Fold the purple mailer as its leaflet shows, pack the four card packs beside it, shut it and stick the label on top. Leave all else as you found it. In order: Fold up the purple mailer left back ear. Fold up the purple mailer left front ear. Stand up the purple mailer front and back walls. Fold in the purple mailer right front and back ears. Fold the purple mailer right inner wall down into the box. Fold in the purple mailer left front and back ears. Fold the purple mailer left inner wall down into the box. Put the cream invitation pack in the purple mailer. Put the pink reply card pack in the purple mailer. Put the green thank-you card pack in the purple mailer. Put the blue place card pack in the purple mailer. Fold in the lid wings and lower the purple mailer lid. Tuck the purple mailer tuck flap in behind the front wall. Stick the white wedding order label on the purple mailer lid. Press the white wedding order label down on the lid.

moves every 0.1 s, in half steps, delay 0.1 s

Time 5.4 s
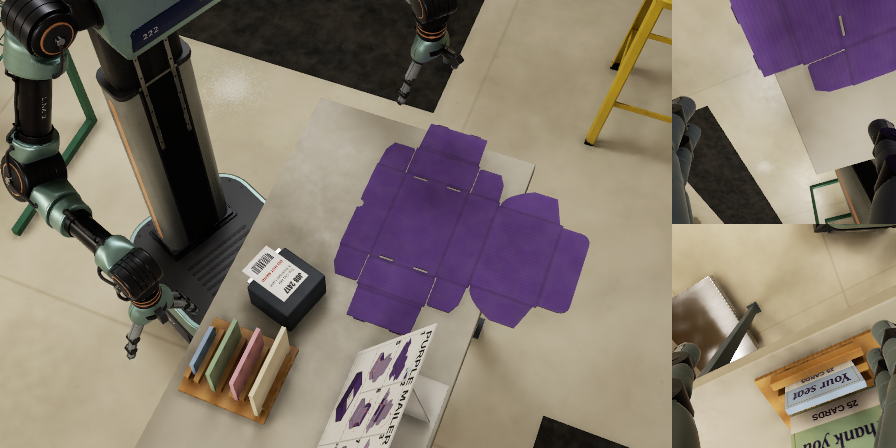C558 R397917448500600500574500567126t500425646i512574647m488574647e342861505 L534888576500600500426500433126t500575645i512426647m488426647e497846644

R497498501 L497498501
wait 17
R506496500 L499500497500504500500t500499500i500501500m500501500
R542486501 L499510478498528499500t500491500i500509500m500509500
R582476502 L499522458496556499500t500488500i500512500m500512500
R599470501 L503528448496566499500t500489500i500511500m500511500
R605468501500498500500 L501528446498568499500t500492500i500511500m500511500
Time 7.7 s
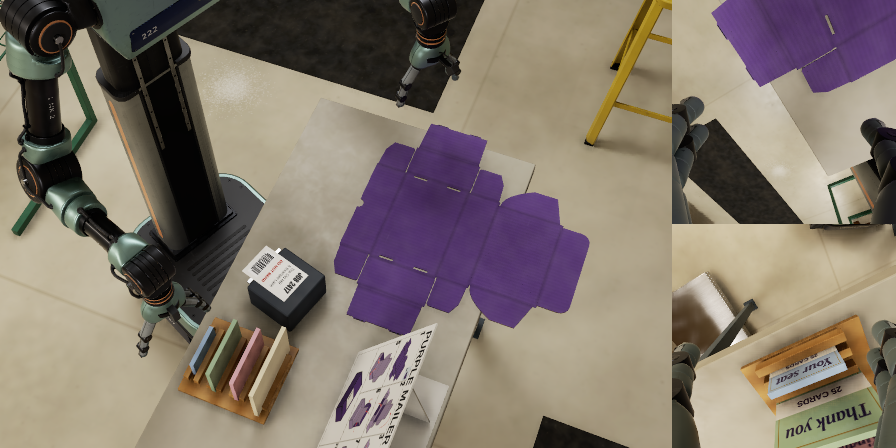C558 R409914448500600500574500567126t500425646i512574647m488574647e359864506 L534892570500600498410499456112t500565646i512436647m488436647e492854633

R601470502 L501526448496568499500t500494500i500511500m500511500
R598468503 L498524449496568499500t500494500i500511500m500511500
R598466503 L498524449496568499500t500494500i500511500m500511500
R598468503 L498526449496568499500t500493500i500511496m500511496
R599470501498498499500 L499526447496568499500t500492499i500511491m500511491
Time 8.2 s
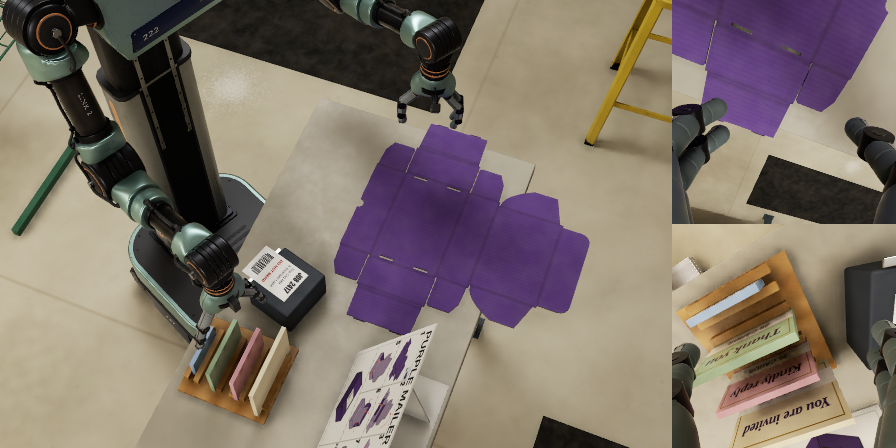C558 R437906448500600500574500568126t500425646i512574647m488574647e387861506 L535900555498600496402499519085t500555646i512453647m488453647e486861615

R601470502 L499526447494570498500t500492500i500513485m500513485
R599468501 L501526448494568498500t500491497i500512488m500512488
R590470503 L500526449495566496500t500491493i500511493m500511493
R556480502 L499526447495570496500t500491489i500503497m500503497
R514492503 L498526449495568496500t500488487i500505499m500505499
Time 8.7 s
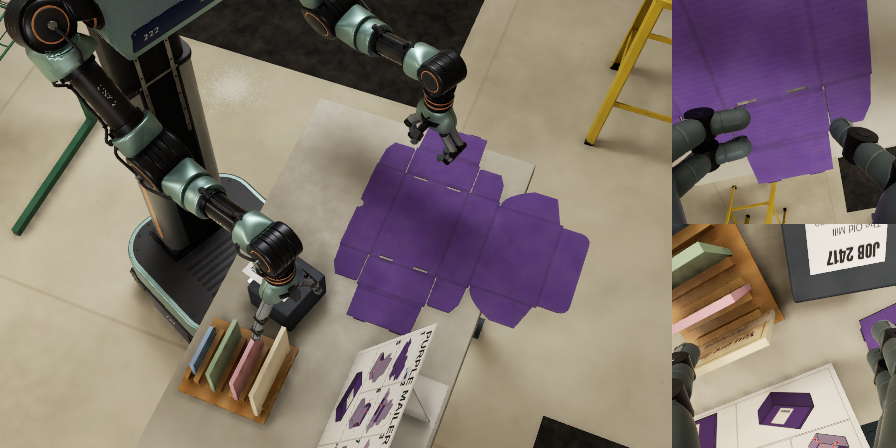C558 R464898448500600500573500568126t500425646i512574647m488574647e407849503 L535908540496600494434502575052t500541641i512472631m488472631e483861599

L496524448495568496500t500490491
L497524446493568496500t500492495
L499524445493568496500t500495499i500501500m500501500
L501526448493568496500t500502503i500504499m500504499
L500526449493568496500t500498500i500500501m500500501
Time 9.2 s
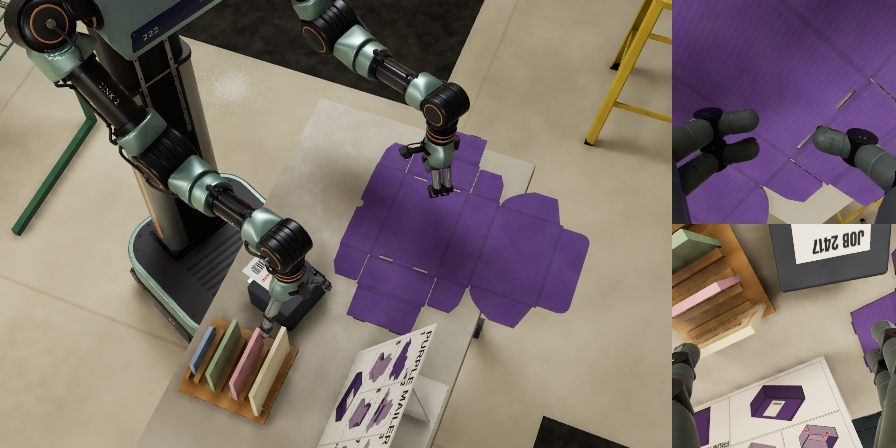C558 R464898448500600500573500568126t500425646i512574647m488574647e407850503 L535915525494599492492508599035t500528630i512475630m488475630e483857586

L500526449493568496500i500499500m500499500
R497498501 L499524447493568496500
L498524449492564497500i500499500m500499500
L499522453492562497500
L499520458495556496500
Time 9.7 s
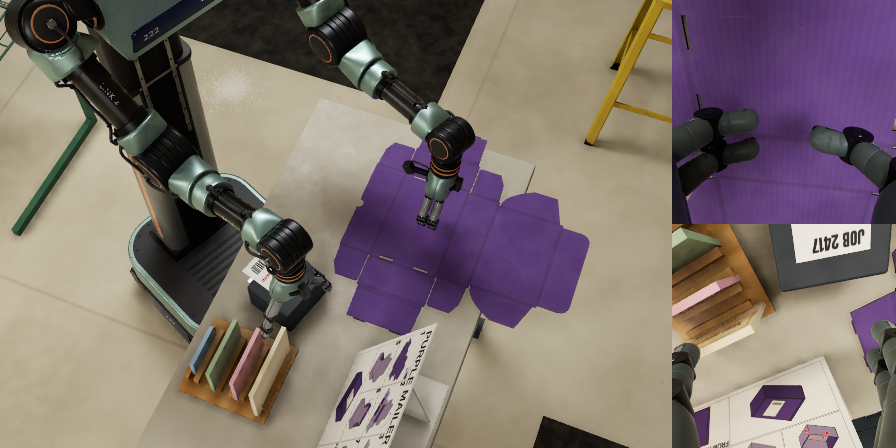C558 R464898448500600500573500568126t500425646i512574647m488574647e407850503 L536923510490599490553513584034t500526630i512475631m488475631e488848572

L500514468495542496500
L498504487497518497500
hold
L497496503500500500500
hold
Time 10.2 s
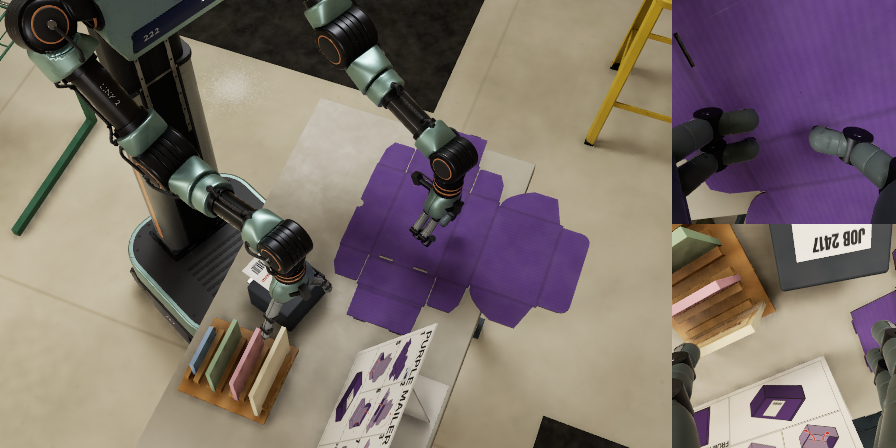C558 R464898448500600500573500568126t500425646i512574647m488574647e407850503 L536926504490599490572514568034t500526630i512475631m488475631e491842566

L499496504
hold
hold
R496496501
hold
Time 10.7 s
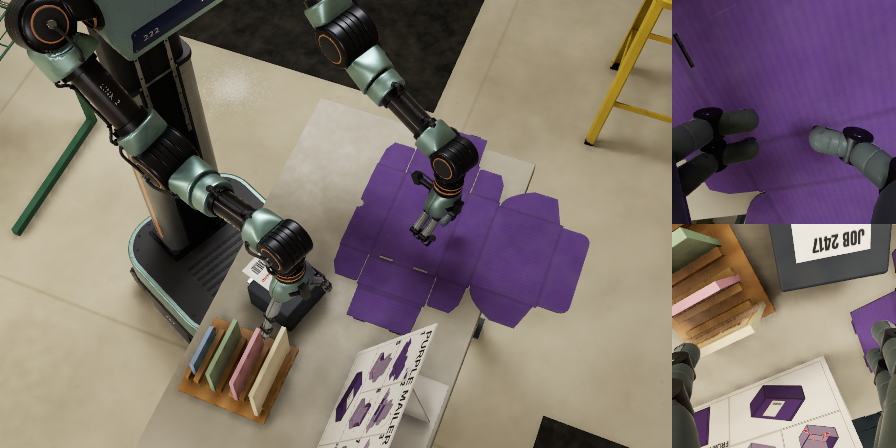C558 R464898448500600500573500568126t500425646i512574647m488574647e406850503 L536926504490599491572514568034t500526630i512475631m488475631e491842566

hold
hold
B500500501
B501497511
B504493528
B507489544
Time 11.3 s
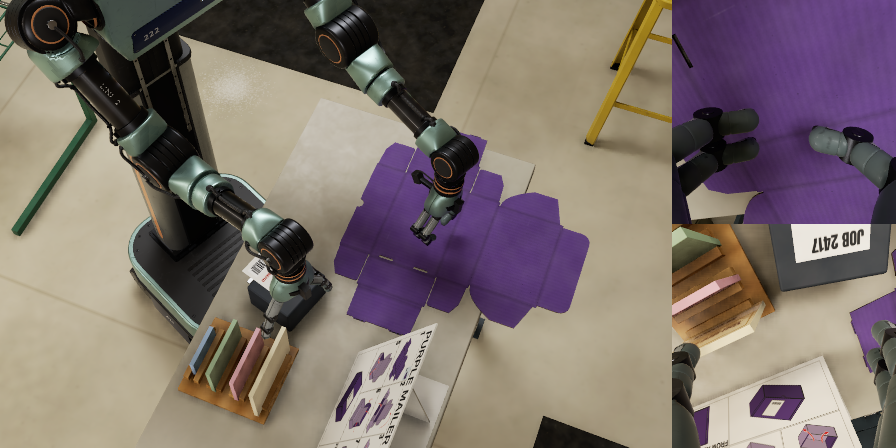C558 R466898449500600500571500570126t500425646i512574647m488574647e409850502 L537926507490599490570514570034t500526630i512475631m488475631e492842569

B508488553
B507488552
B506490544
B504493527
B502497514
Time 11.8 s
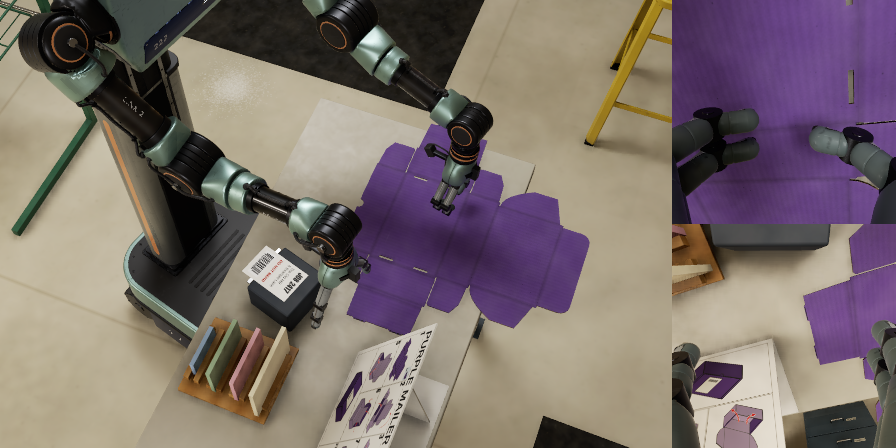C558 R488898456500600500558500581126t500425646i512574647m488574647e421850499 L547927526492599489557514581034t500526630i512475631m488475631e491842578

B502498516
B506497532
B509495547
B511493554
B510494549
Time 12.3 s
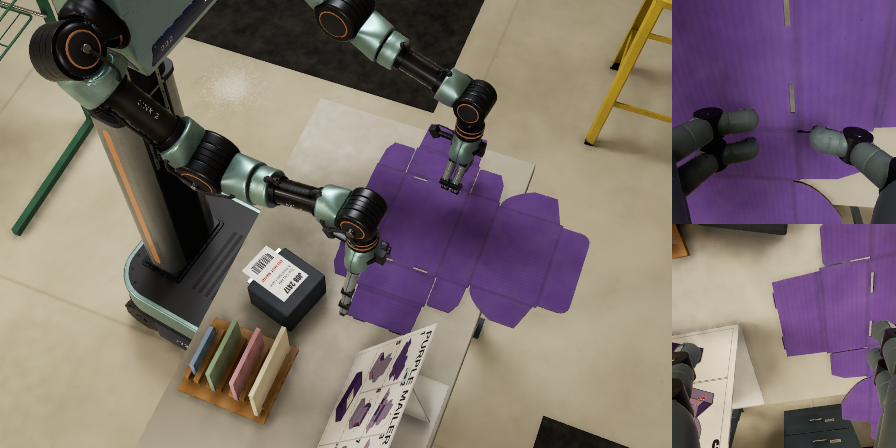C558 R502898466500600500548500588126t500425646i512574647m488574647e433850500 L553926542493599488547514587034t500526630i512475631m488475631e492841587

B507495537
B503498519
hold
hold
hold
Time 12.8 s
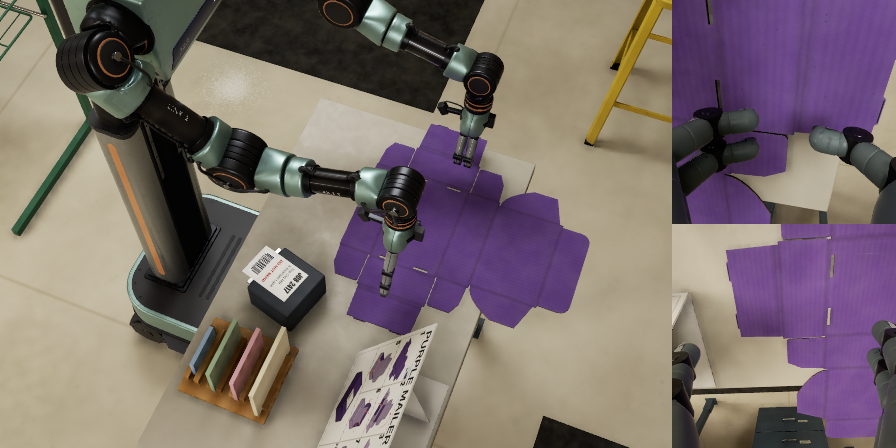C558 R513898473500600500540500592126t500425646i512574647m488574647e439850501 L557926554495599487539514591034t500526630i512475631m488475631e491842593

hold
hold
hold
hold
hold
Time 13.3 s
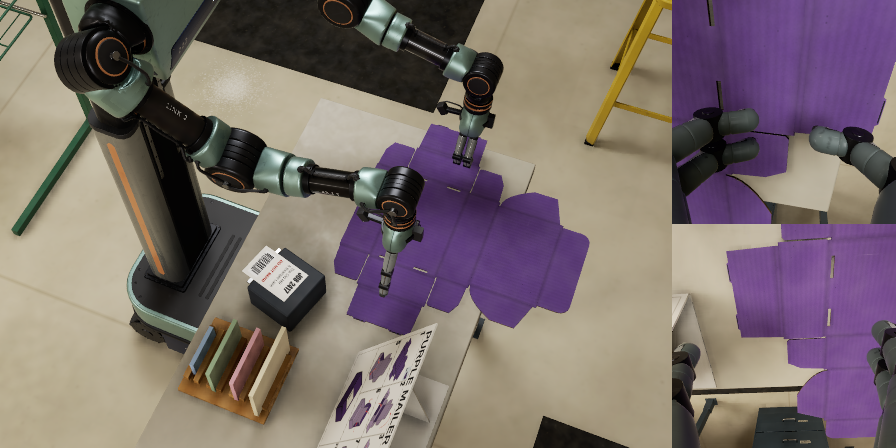C558 R514898473500600500540500592126t500425646i512574647m488574647e439850501 L557926553494599487539514591034t500526630i512475631m488475631e492842592

hold
R501524504 L495514496496500492500
R504550508 L494530492494500485500
R504560508 L492538491493500483500
R504560508 L495532490493500483500
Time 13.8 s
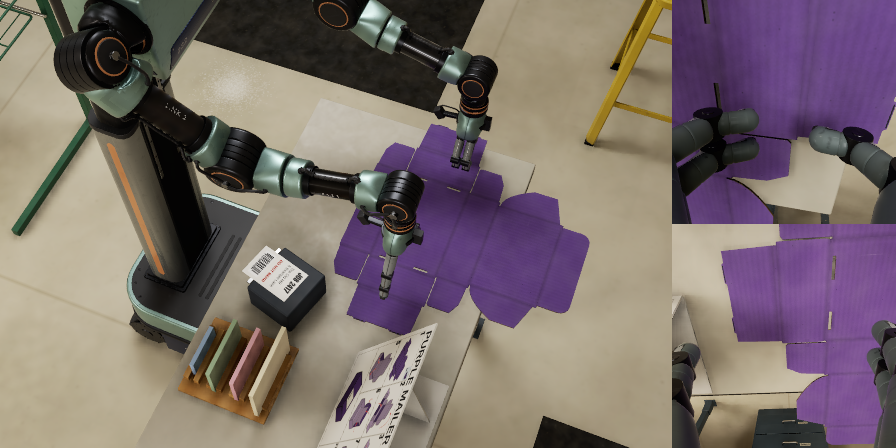C558 R514905474500600500540500592126t500425646i512574647m488574647e439850501 L557931552501599484540514591034t500526630i512475631m488475631e487846593

R502560507 L496520494495500490500
R501558509 L496504499
R503558509
R504558508
R504558508
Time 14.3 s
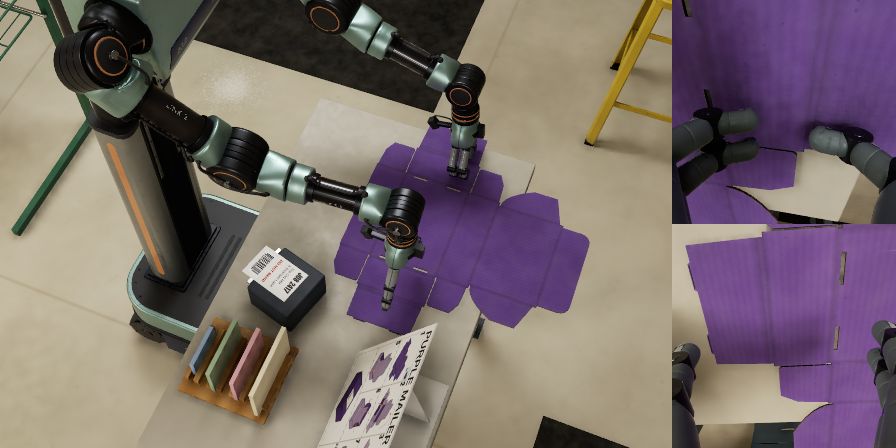C558 R516922476500600500540500592126t500425646i512574647m488574647e441847499 L557935551507598482541514590034t500526630i512475631m488475631e485848594

R504554508
R501532504
R497506501
hold
R497496503500498500500
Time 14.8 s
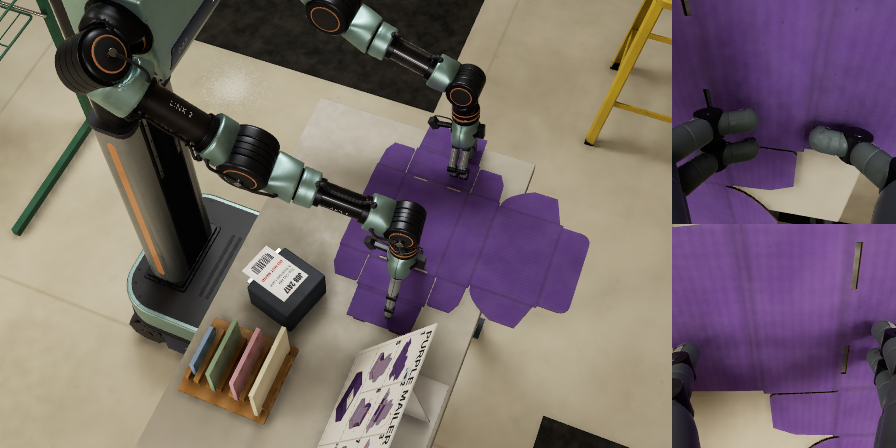C558 R517932477500600500540500592126t500425646i512574647m488574647e445844497 L557935551507598482541514590034t500526630i512475631m488475631e485848594

hold
R497496501
hold
hold
R493496502
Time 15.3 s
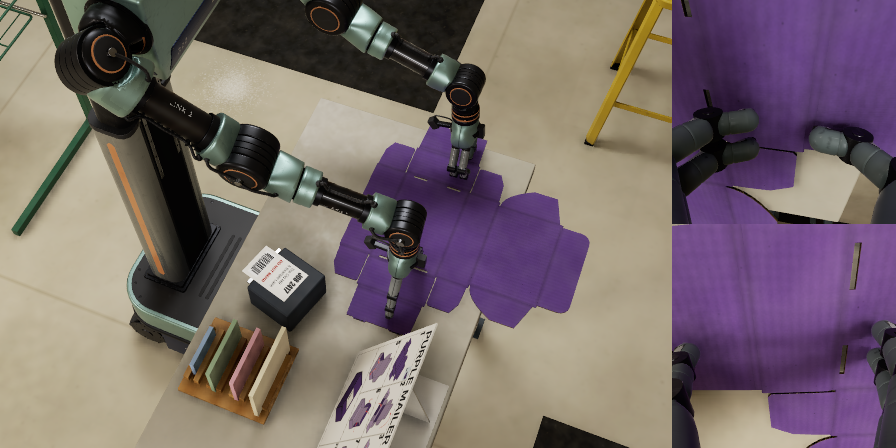C558 R517932477500600500539500592126t500425646i512574647m488574647e445843497 L557935551507598482541514590034t500526630i512475631m488475631e485848594

L495494503
R495496503
R496496501
hold
hold
L497498501501500498500
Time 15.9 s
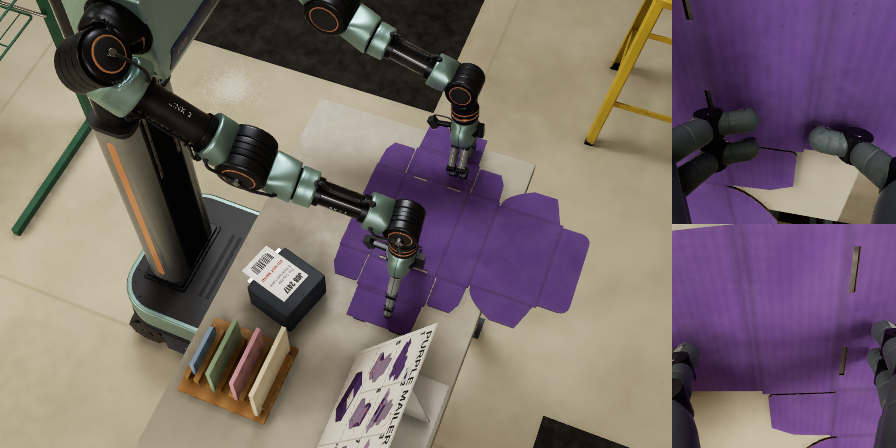C558 R516932477500600500539500592126t500425646i512574647m488574647e444844498 L556935551507598482541514590034t500526630i512475631m488475631e485848594

L497502501499500497500
L496504499499500497500
L497504501499500496500
L498504499
L498506499499500497500
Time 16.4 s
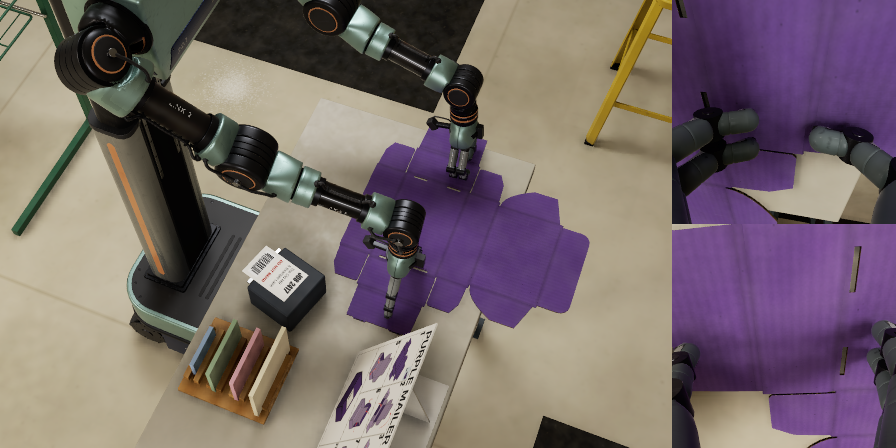C558 R516932477500600500539500592126t500425646i512574647m488574647e444844498 L556936551509598481541513590034t500526630i512475631m488475631e484849594

L498504499499500497500
L497496501500500500500
L496496501
hold
hold
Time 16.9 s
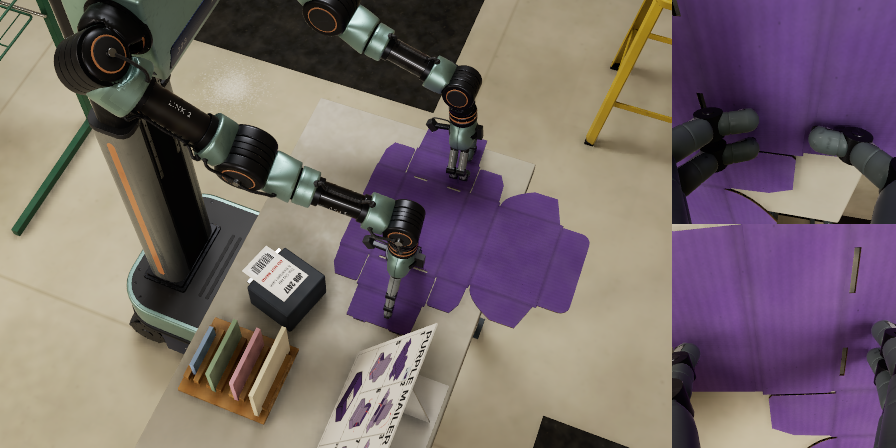C558 R516932477500600500539500592126t500425646i512574647m488574647e445844498 L557937551510598481541513590034t500526629i512475631m488475631e484849594

hold
hold
R516492501503500486500 L502488501496500494500
R537486502507500473500 L510480501491500489500
R543484504506498468500 L534482501486502485500
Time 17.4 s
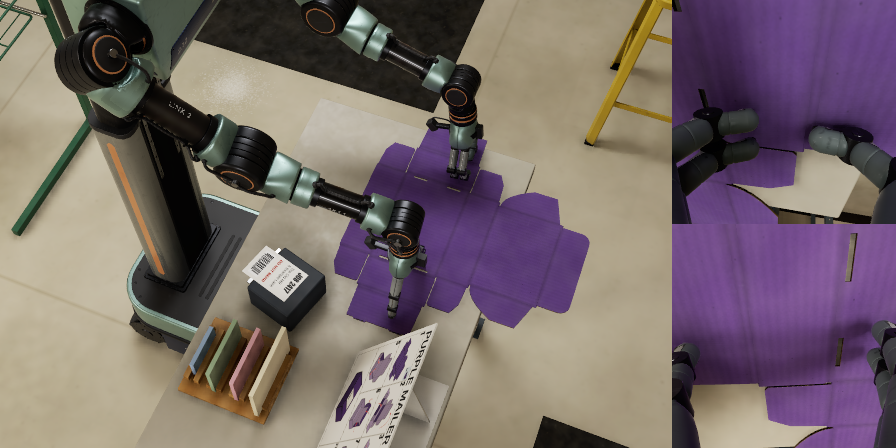C558 R521931478509600502539494592126t500425646i512574647m488574647e443846498 L558935551514597478542515590034t500526630i512475631m488475631e481852596

R545484504506496468500 L555492499482502484500
R549488504506496468500 L546502501484502484500
R551488500508496471500 L523508501489502488500
R534496501505498479500 L506512502494500492500
R511506499502498488500 L497508501498500493500
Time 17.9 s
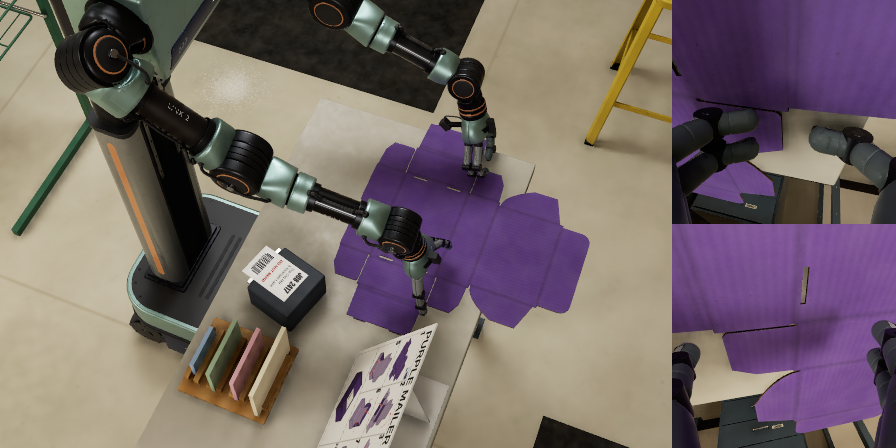C558 R534928478535593508533480592126t500425646i512574647m488574647e442846496 L568936550525591467545520587034t500526630i512475631m488475631e487848598

R499512502 L493504502499500496500
R497510501501500498500
hold
R496500501 L496500501
hold
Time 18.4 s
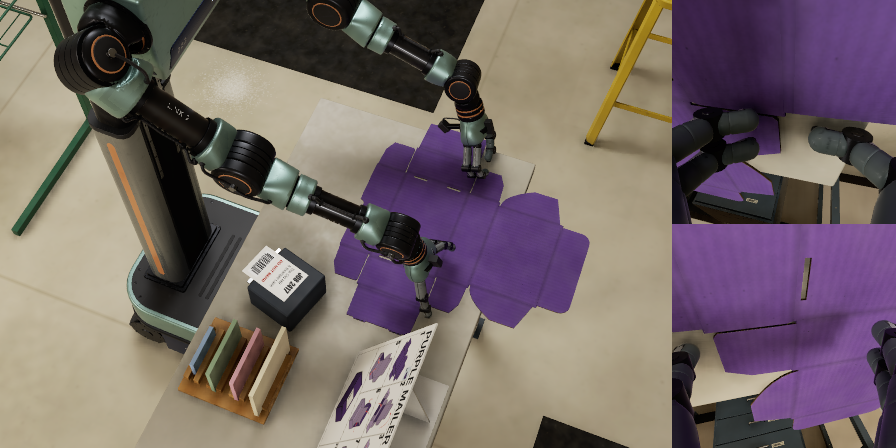C558 R535931478537593509532479592126t500425646i512574647m488574647e443845495 L568937551526590467545519587033t500525629i512475631m488475631e486849598

hold
R492500510501498504500 L482498509500498506500
R487500519499496508500 L470498520503496511500
R486500523499496508500 L466500525504494514500
R484500522499496508500 L468500525504494514500
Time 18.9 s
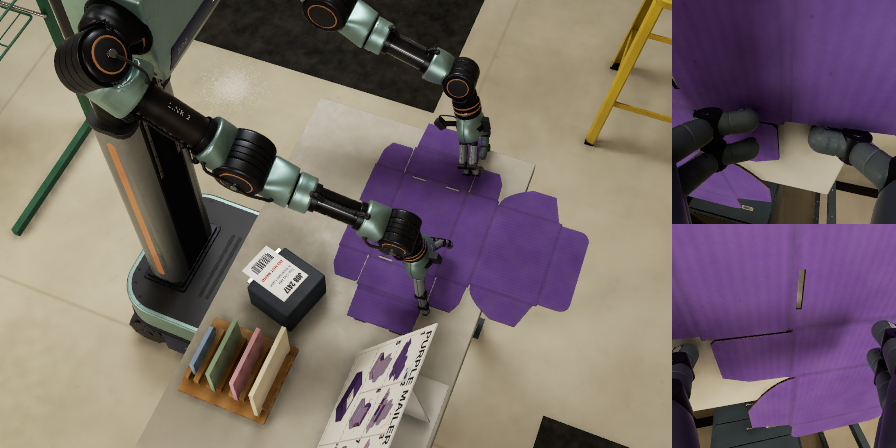C558 R533931481532594509530481593126t500424645i512574647m488574647e443845497 L563937554521593469542520589033t500525629i512475631m488475631e483852600

R486500523499494508500 L466500525505494516500t500501501
R487500521499494508500 L467500523505494516500
R487500521501496509500t500502501 L469500523506494515500
R487500521501496509500 L468500525504494514500
R485500520499496508500 L466500525504494514500
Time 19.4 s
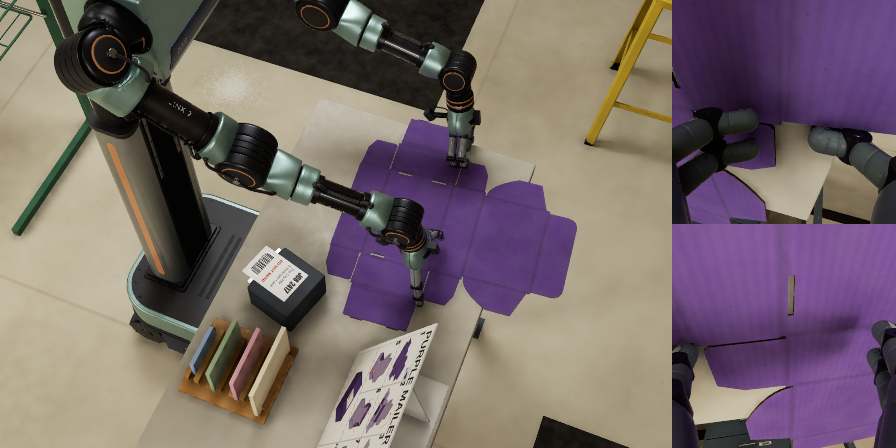C558 R530932487524597509527484595126t500424645i512574647m488574647e445844499 L555937560510596474534521592033t500525629i512475631m488475631e479855603

R484500522499494508500 L466500525505494516500
R484498522502494507500 L466500525505494516500t500502501
R487498521502496507500 L468500525504494514500
R485498518502496507500t500502501 L469500523504494514500
R485498518502496507500 L470500521504494514500
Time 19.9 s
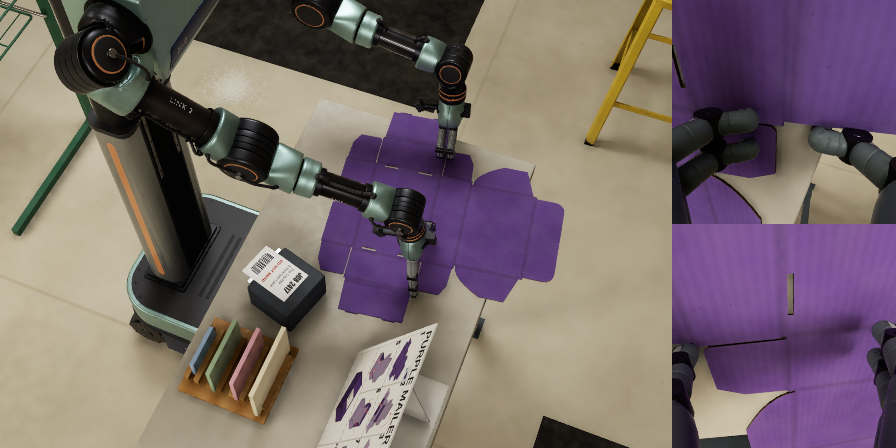C558 R527932492516598510523486596126t500425645i512574647m488574647e445844502 L547937566499598478526521594034t500526629i512475631m488475631e476857607

R492498512501496504500t500502501 L480500515503496509500
R496498505501498503500 L492500506
hold
Rt500502500
R496496501 L497498501t500502502
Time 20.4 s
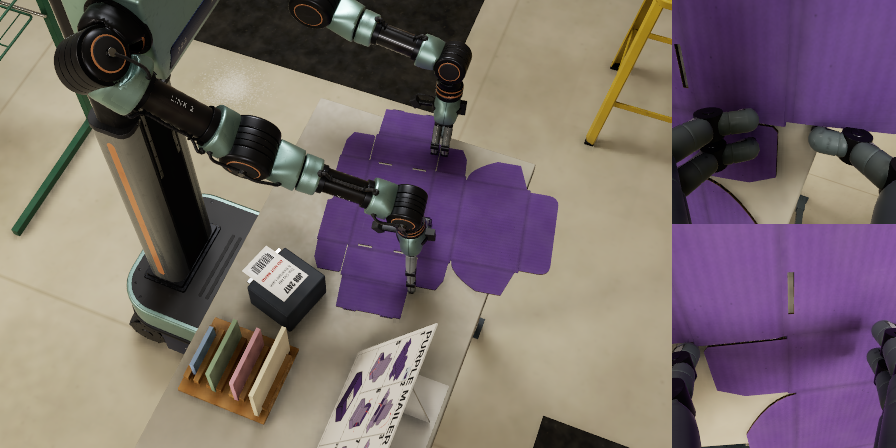C558 R526932494513599511522487597126t500425646i512574647m488574647e446843502 L545937568495598480524521595034t500526629i512475631m488475631e476858607

R492488499t500502500 L500488500
R484480497499500504500 L506478496502500501500
R464486488496500513500t500499500 L525470477507500498500t500499500
R446498480494502519500t500498500 L542470461512500496500t500499499
R436506472491502520500 L532480468511500497500
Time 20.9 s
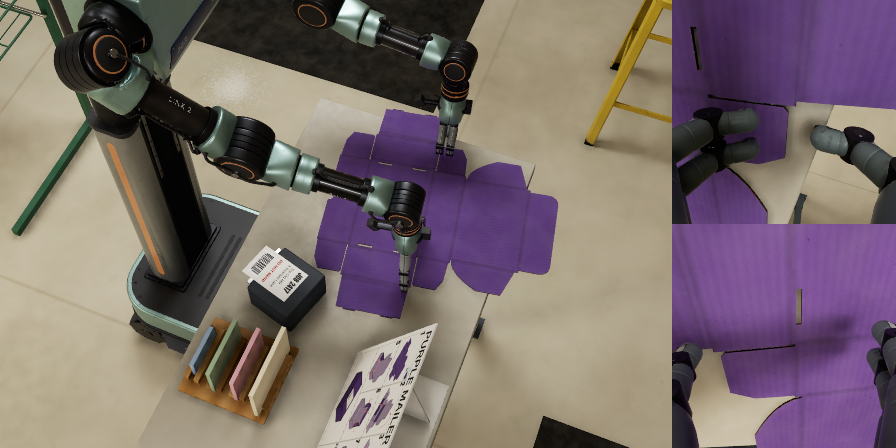C558 R519930491505600508524491597126t500426646i512574647m488574647e442847504 L550932564496599484524516596034t500526631i512475631m488475631e481854602

R437510475491500520500 Lt500499499
R453512484493500515500
R471514492495500509500
R484514497
R492510497
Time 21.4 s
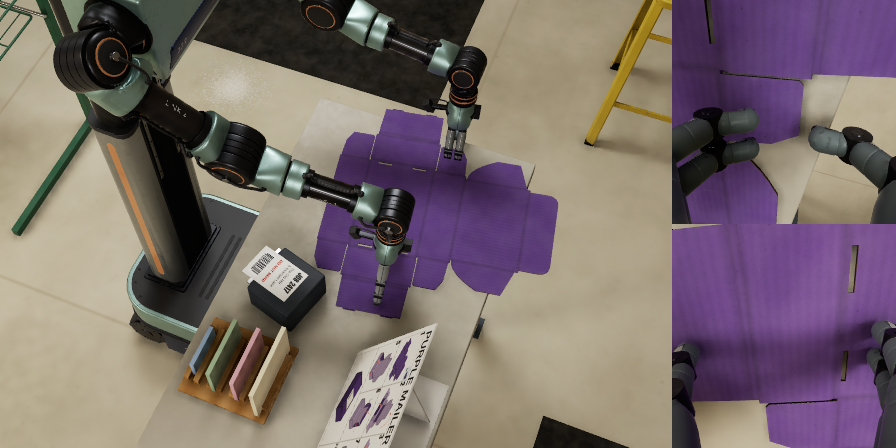C558 R508934487494600503524499597126t500425646i512574647m488574647e438850505 L551932562496599487524514596034t500526630i512475631m488475631e483852600

R494512500
R492516499
R489522501
R489526501
hold
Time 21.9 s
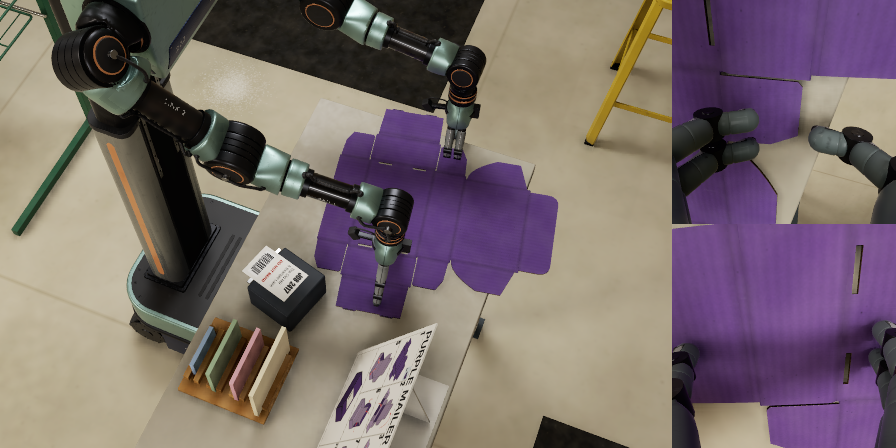C558 R508934487495600502524499597126t500424645i512574647m488575646e439850504 L551931562496599486524514596034t500526630i512475631m488475631e483851600

R489526501t500501500m500499501
hold
Rm500498501
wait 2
Rt500502501 L503500497
L504500495
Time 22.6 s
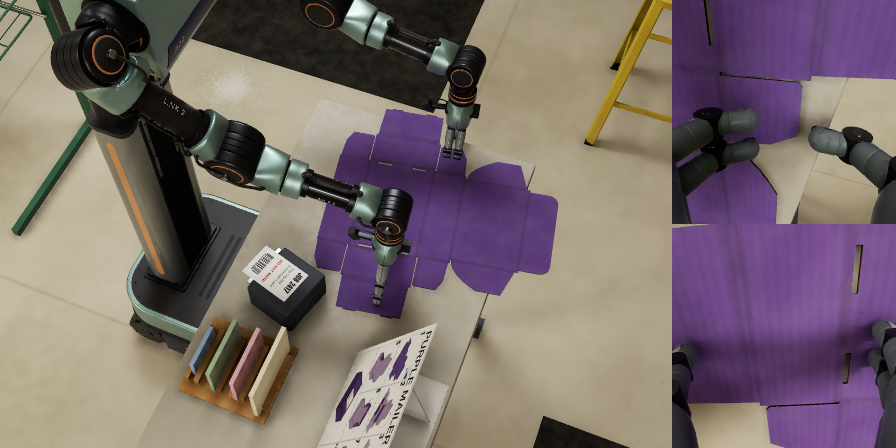C558 R508934487495600502524499597126t500424645i512574647m488575646e439850504 L551931562496599486524514596034t500526630i512475631m488475631e484851599

Rm500497501 L504500495
hold
hold
R487530502t500503502m500497502
R484534503
R482536503m500496502
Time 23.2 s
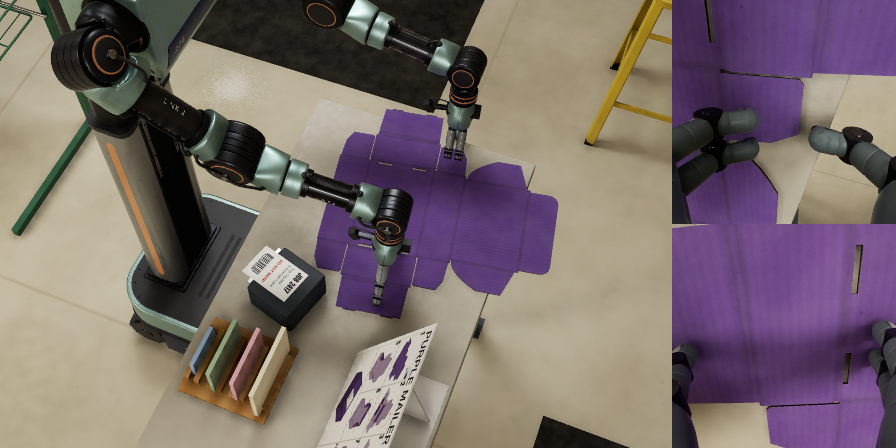C558 R508934487495600502524499597126t500424645i512574647m488575646e439850504 L552931562496599486524514596034t500526630i512475631m488475631e484851599

hold
hold
R482538504t500503501
R480540504t500504501
Rm500496502
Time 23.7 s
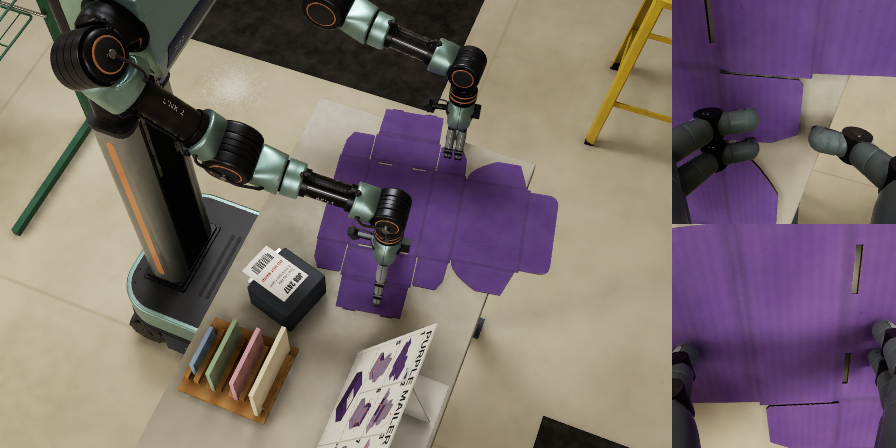C558 R508935487496600502524499597126t500424645i512574647m488575646e438850504 L552931562496599486524514596034t500526630i512475631m488475631e484851599

hold
hold
Rt500505502m500495502 L501514496501500498500
L502526494499500497500
Rt500505503 L502530494499500497500
L502528494499498496500
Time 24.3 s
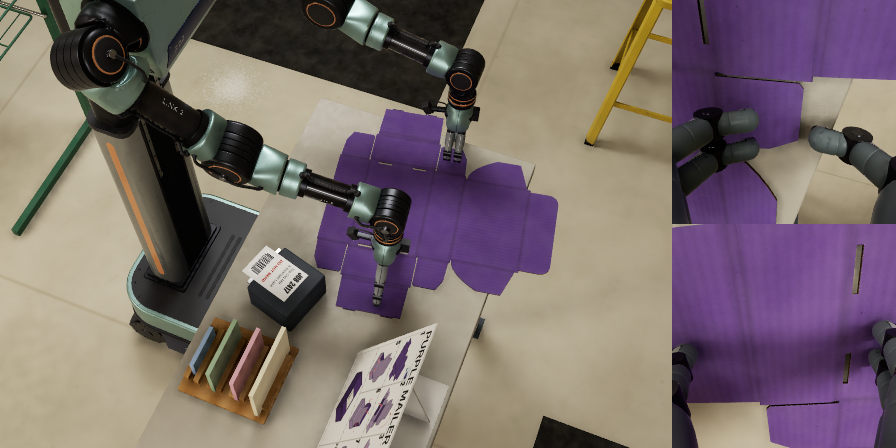C558 R508935487496600502524499597126t500424645i512574646m488575646e438851504 L552935562498599486524514596034t500526630i512475631m488475631e485850598

L501518492
Rt500506502m500494502 L499506489
Rt500506502 L498504487
L500504487
Rm500494503 L500502487
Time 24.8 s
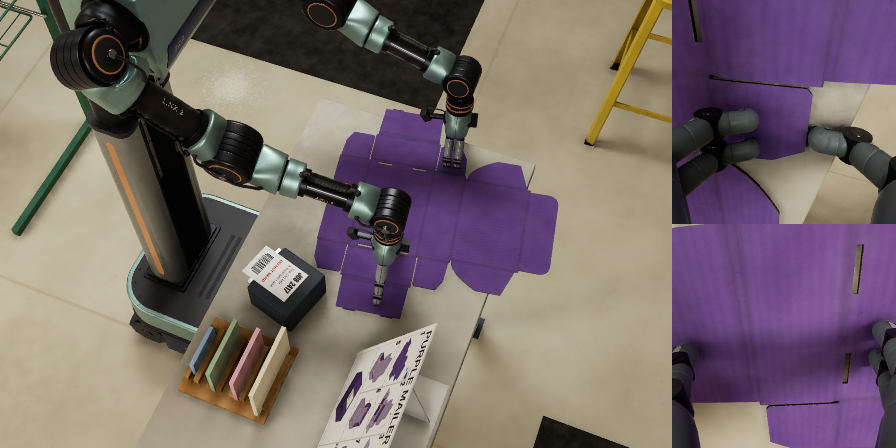C558 R508935487496600501524499597126t500424645i512574646m488575646e438851504 L551938560500599486523514596033t500525629i512475631m488475631e485850597

L498502487
Rm500493503 L500498487
R481540506t500507503i500499501 L499494489500502500500
Rm500493503 L501490492
L501486492t500496499
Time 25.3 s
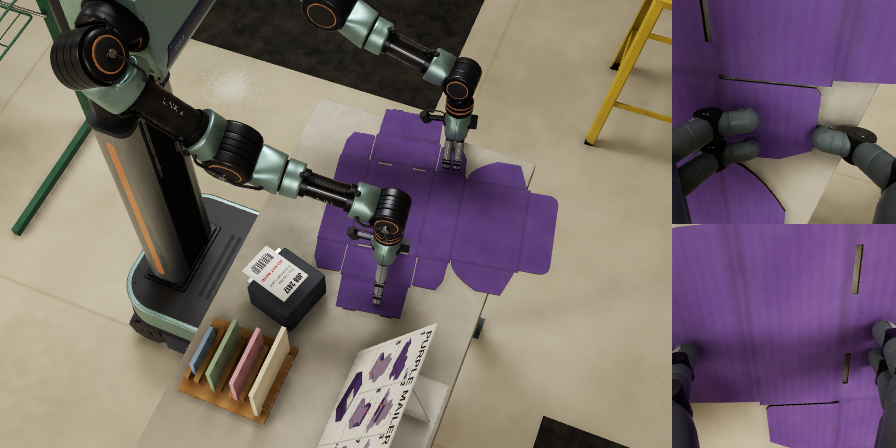C558 R508935487496600502524499597126t500424645i512574647m488575646e438851504 L551937559500599486524514596036t500529631i512475631m488475631e484850597

L499480489
Rt500508503 L498472487t500495498
Rm500493503 L498468480t500494498
L497470478
Ri500500499 L497470472t500494498
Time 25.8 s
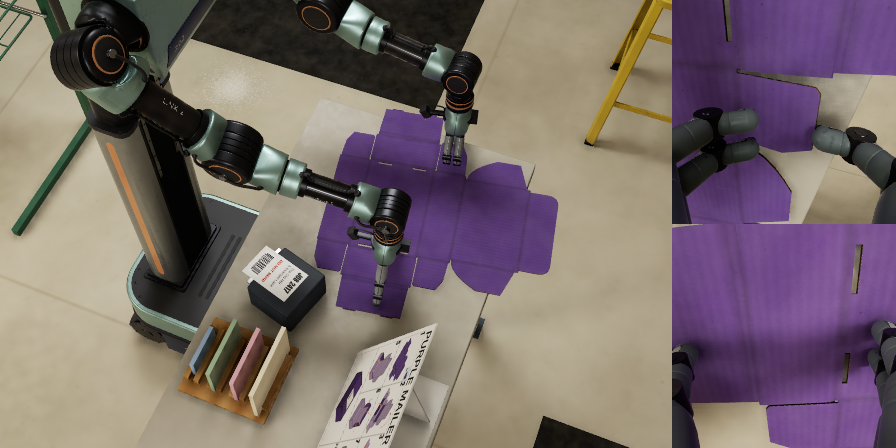C558 R508935487496600502524499597126t500424645i512574647m488575647e438851504 L551930558500599486524513596036t500528630i512475631m488475631e481852597

L496474469t500493497
Rt500509504 L494478466
L493482464
L493486464
Rt500509503 L495490471t500498501
